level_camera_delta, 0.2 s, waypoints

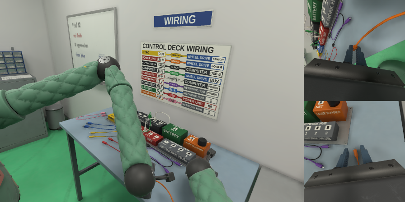R 241 530 545, 34 67 66, 89 0 -46, 36. L 10 514 492, 14 72 68, -13 70 -71, 11. Base. Camera 587, 1 34 94, 100 -4 0

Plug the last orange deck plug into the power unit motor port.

R499523500501490500500 L500500500500500500489 B500500500
